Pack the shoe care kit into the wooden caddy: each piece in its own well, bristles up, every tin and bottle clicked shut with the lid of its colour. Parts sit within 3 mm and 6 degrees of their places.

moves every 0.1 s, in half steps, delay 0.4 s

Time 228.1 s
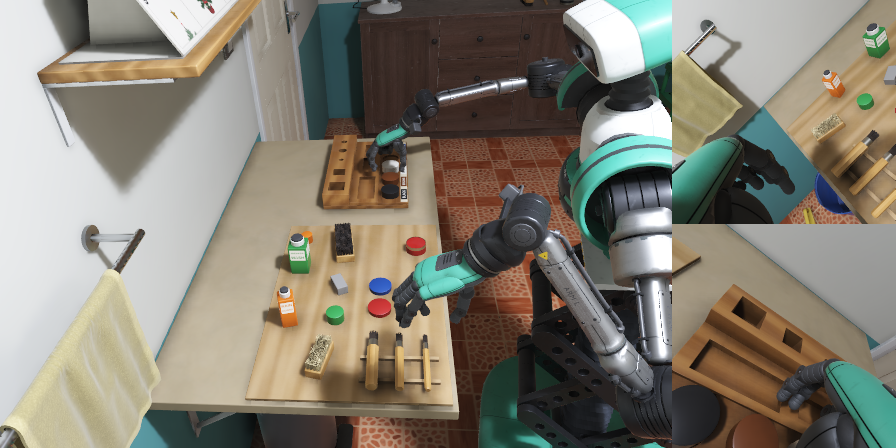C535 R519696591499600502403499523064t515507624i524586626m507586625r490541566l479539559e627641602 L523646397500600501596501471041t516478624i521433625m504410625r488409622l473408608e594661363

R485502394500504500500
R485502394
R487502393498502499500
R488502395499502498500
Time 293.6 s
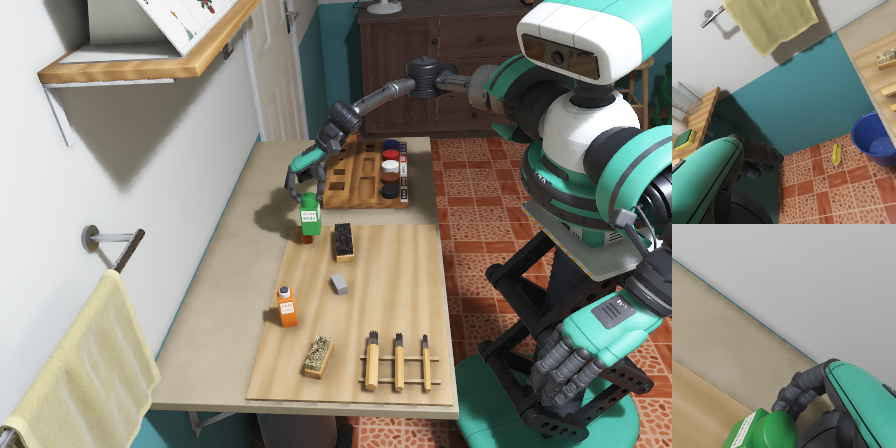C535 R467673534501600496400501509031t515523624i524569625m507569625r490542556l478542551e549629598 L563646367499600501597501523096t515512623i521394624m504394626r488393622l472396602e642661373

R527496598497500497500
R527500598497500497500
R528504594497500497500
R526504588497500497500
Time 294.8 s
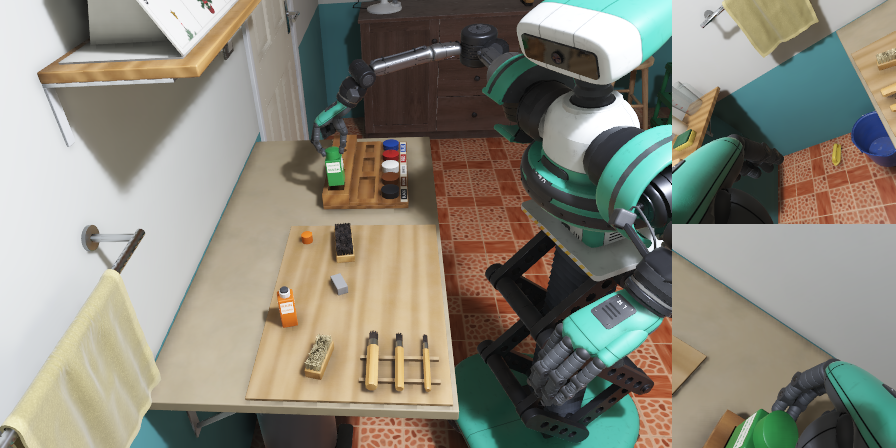C535 R481672582506599489401507509031t515523624i524569625m507569625r490542556l478542551e583617612 L564646367499600501597501523096t515512623i521394624m504394626r488393622l472396602e642661373

hold
hold
hold
hold
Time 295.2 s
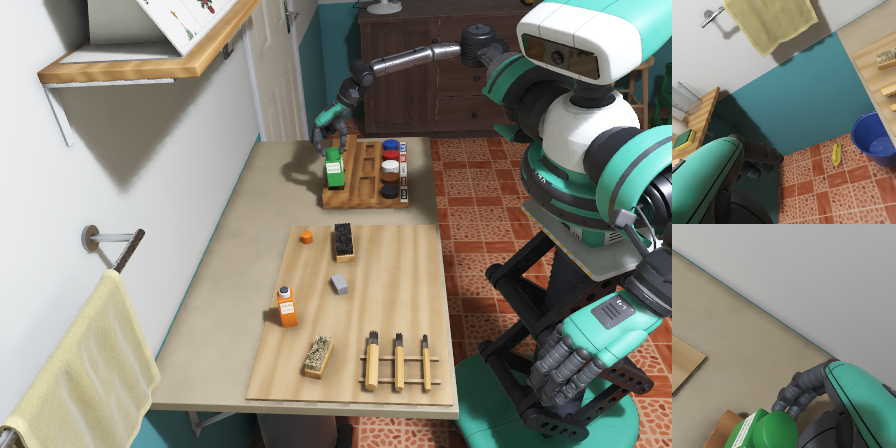C535 R481672582506599489401507509031t515523624i524569625m507569625r490542556l478542551e583617612 L563646367499600501597501523096t515512623i521394624m504394626r488393622l472396602e642661373

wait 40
R501506502499500498500
R499514504
R497514505
R493508506
R493504506
R495504506
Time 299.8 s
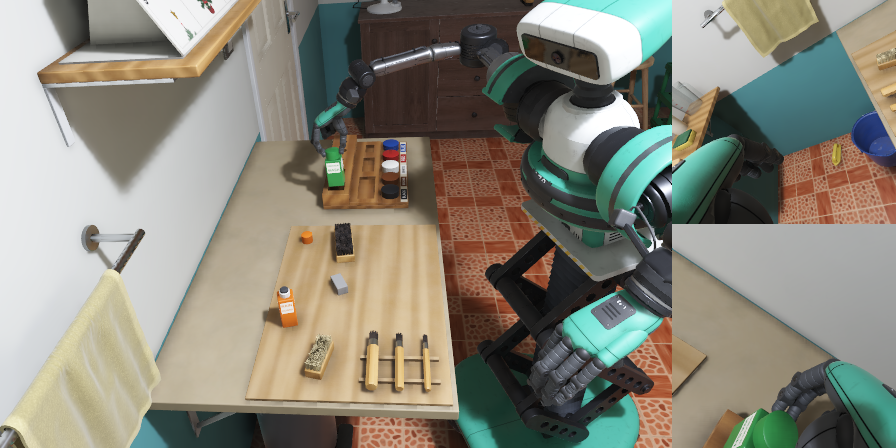C535 R481673582507599489401508509031t515523624i524569625m507569625r490542556l478542551e583617612 L564646367499600501597501523096t515512623i521394624m504394626r488393622l472396602e642661373

R502504499506500505500
R508504491511500509500e513502502
R511504486514500511500
R511504486511500509500
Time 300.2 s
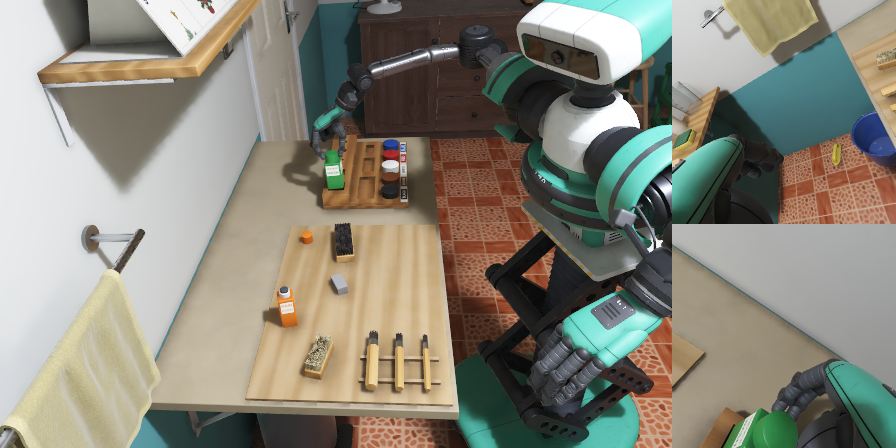C535 R480675583507599489401508509031t515523624i524569625m507569625r490542556l478542551e582618612 L563646367499600501597501523096t515512623i521394624m504394626r488393622l472396602e642661373

R509510489
R504512493
R501508498
R502502499
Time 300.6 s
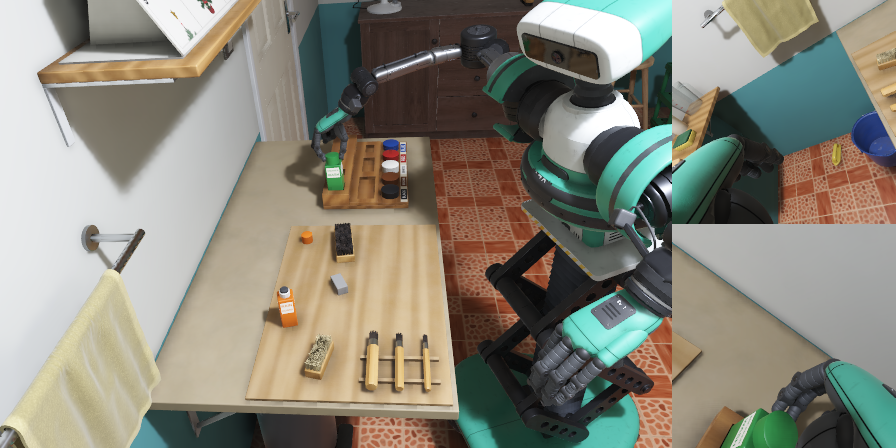C535 R481676582501600497400502509031t515523624i524569625m507569625r490542556l478542551e584617612 L564646367499600501597501523096t515512623i521394624m504394626r488393622l472396602e642661373

R502498499
hold
hold
hold
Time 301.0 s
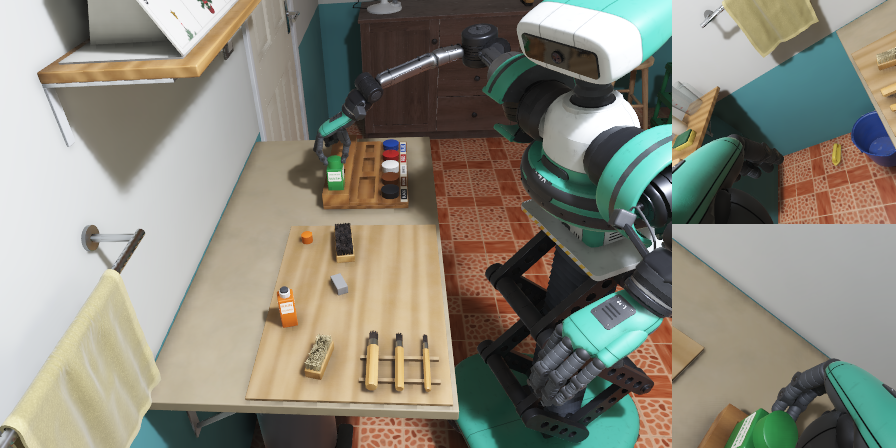C535 R482678581500600498400501509031t515523624i524569625m507569625r490542556l478542551e584617612 L563646367499600501597501523096t515512623i521394624m504394626r488393622l472396602e642661373

hold
R498498501
hold
hold
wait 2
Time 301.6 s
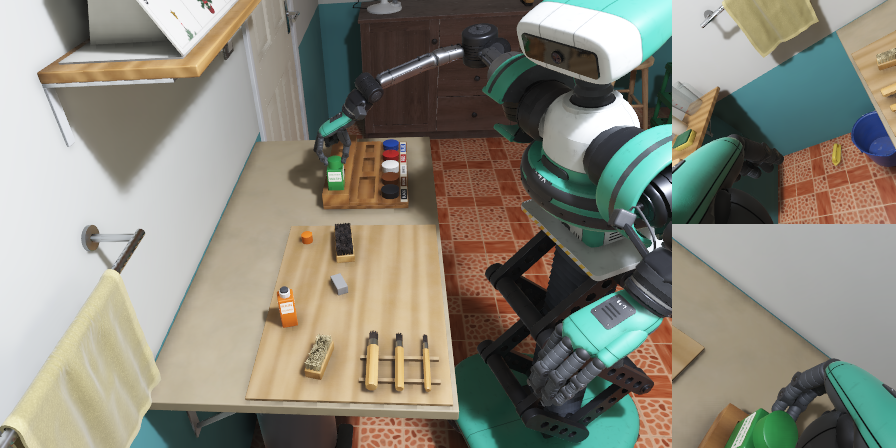C535 R482678581500600498400501509031t515523624i524569625m507569625r490542556l478542551e584617612 L563646367499600501597501523096t515512623i521394624m504394626r488393622l472396602e642661373

hold
R502514499
R502528499
R500530500
R500522500i498487496m499486494r500501500
R500512500
hold
